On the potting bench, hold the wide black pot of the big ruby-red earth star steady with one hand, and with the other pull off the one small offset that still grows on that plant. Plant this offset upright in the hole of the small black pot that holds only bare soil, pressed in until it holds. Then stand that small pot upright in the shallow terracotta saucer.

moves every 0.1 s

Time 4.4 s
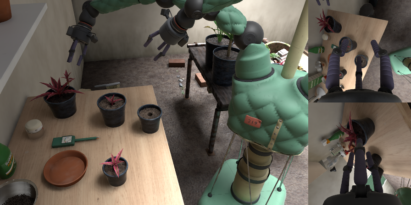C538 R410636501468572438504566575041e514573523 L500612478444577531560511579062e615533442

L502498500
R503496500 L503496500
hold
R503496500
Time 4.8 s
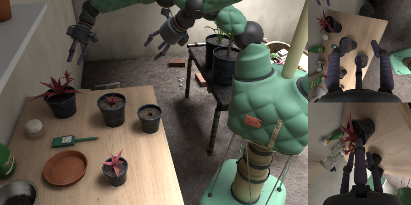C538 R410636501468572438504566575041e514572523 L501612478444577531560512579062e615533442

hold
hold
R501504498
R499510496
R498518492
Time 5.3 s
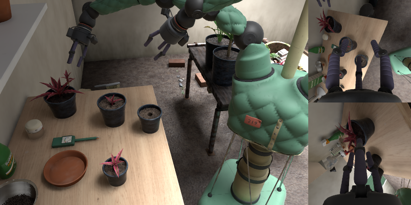C538 R410637500468572438504566575041e514573522 L501612478444577531560512579062e615533442

R496522491
R496524489
R495525489
R496525489
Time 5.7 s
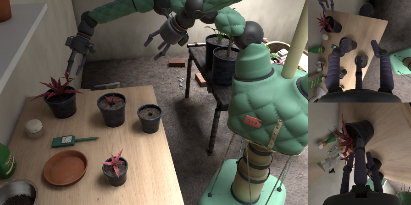C538 R407646496468572438504566575041e511579521 L500612478444577531560512579062e615533442

R496525489
R496522490
R497519490
R497515491
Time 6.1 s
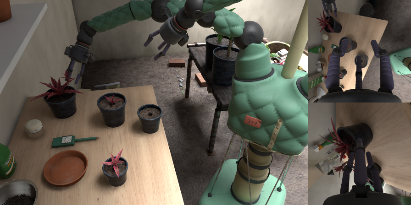C538 R405656492468572438504566575041e509586519 L500612478444577531560512579062e615533442

R497512492
R498510492
R498508493
R499507493
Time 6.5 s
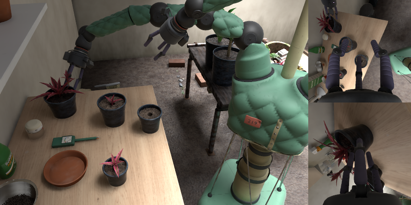C538 R403661489468572438504566575041e507591517 L500612478444577531560512579062e615533442

R500505495
R501503497
R501499499
hold
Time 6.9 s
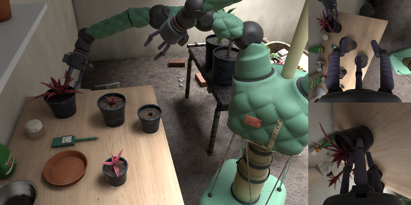C538 R403662488468572438504566575041e507593516 L500612478444577531560512579062e615533442

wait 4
R503498500
hold
hold
R503497500
hold
hold
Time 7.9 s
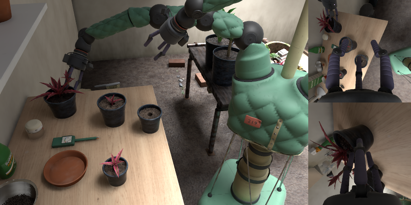C538 R403662488468572438504566575041e507592516 L500612478444577531560512579062e615533442

hold
R502498500500500500475
hold
hold
hold
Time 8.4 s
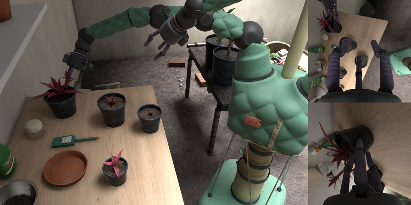C538 R403662488468572438504566575032e507593516 L500612478444577531560512579062e615533442

hold
hold
hold
hold
R503498501499500501493
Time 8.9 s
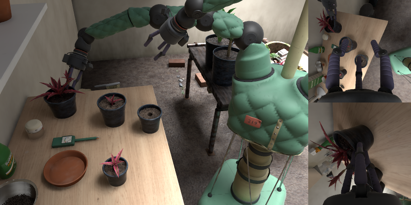C538 R403662488468572439504566575021e507593516 L500612478444577531560511579062e615533442

R503498501499500501504
hold
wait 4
R502497500
R503496500
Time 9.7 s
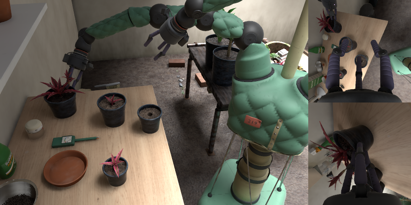C538 R403662488468572439504566575020e507592516 L500612478444577531560511579062e615533442

R504494501
R505493502
R507492503
R509492505
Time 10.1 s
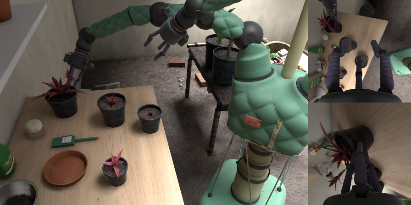C538 R404662489468573439504565576020e507590517 L500612478444577531560511579062e616533442

R510491506
R511492506
R510492506
R510494505
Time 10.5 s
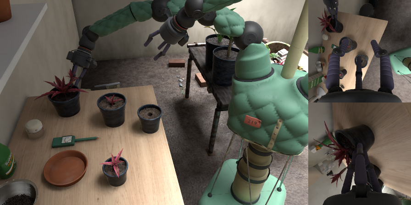C538 R407660491467571438504566575015e509586519 L501612478444577531560512579062e616533442

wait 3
R503500501
hold
R502498500500500500500
hold
hold
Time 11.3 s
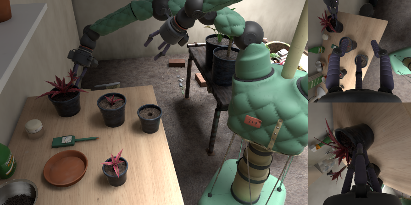C538 R408660491467571438504567575015e510584519 L500612478444577531560512579062e615533442

hold
hold
R502498500500500500513
hold
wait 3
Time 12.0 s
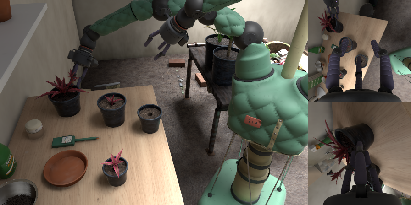C538 R408660491468571438504566575028e510585519 L500612478444577531560512579062e615533442

hold
hold
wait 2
R501498500501499500500
R500499500503498500500
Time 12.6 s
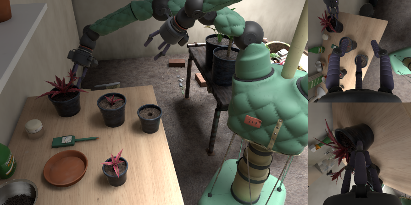C538 R408660491468572438503566575028e510585519 L501612478444577531560512579062e615533442

R498500500505497500500
R497501500507495500500
R496501499508495499500
R496501499509495499500
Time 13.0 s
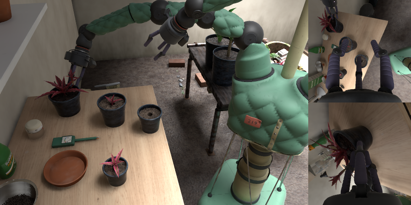C538 R406661491472577443499559581028e508588517 L500612478444577531560512579062e615533442

R497501500508495499500
R498501500507496500500
R499500500505497500500
hold
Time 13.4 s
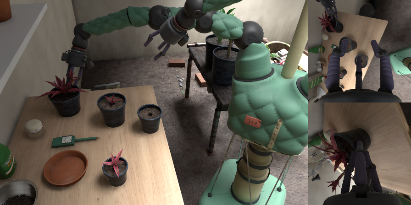C538 R404662491475581448496553585028e506593514 L500612478444577531560512579062e615533442

hold
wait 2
R503497501500500500484
hold
hold
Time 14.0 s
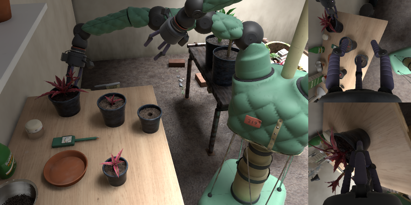C538 R404662491475582448496552585028e505594514 L500612478444577531560512579062e615533442

R503498500
hold
R503499500
hold
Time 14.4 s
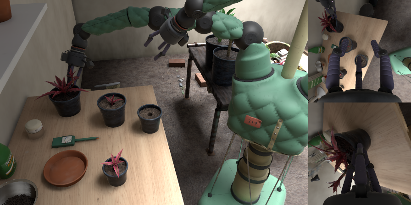C538 R404661491475582449496552585016e505594514 L501612478444577531560511579062e615533442

R503499500500500500495
hold
hold
R505498501
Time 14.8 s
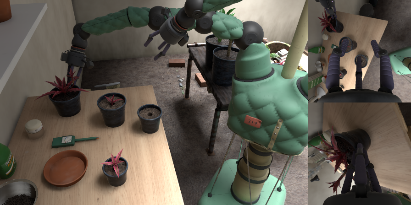C538 R404661491475582449496552586016e505594514 L500612478444577531560511579062e615533442

R507498502
R511497505
R515497507
R518497509
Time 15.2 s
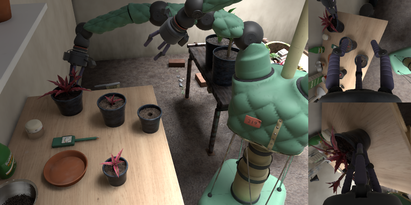C538 R407661493475583449496551586015e507589515 L500612478444577531560511579062e615533442

R520497510
R521497511
R522497512
R522497512
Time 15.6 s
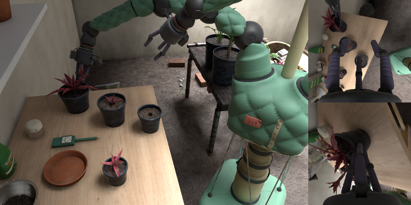C538 R413661496475583449496551586015e511580518 L500612478444577531560511579062e615533442

R522497512
R521497512
R520497511
R517497510
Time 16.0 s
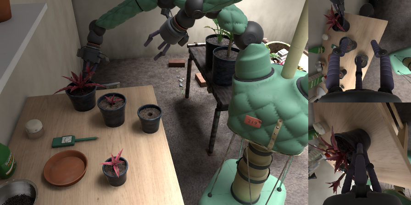C538 R420661501475583449496551586015e515574521 L500612478444577531560511579062e615533442

R515497508
R510497505
hold
hold
hold
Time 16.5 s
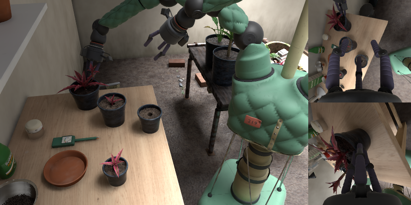C538 R423661503475583449496551586015e516571522 L500612478444577531560511579062e615533442

R507497501499499500500 L500501503499500499500
R513497502499498500500 L498503505498500497500
R521497504 L497504508497501496500
R527497506499497500500 L496504508497501496500
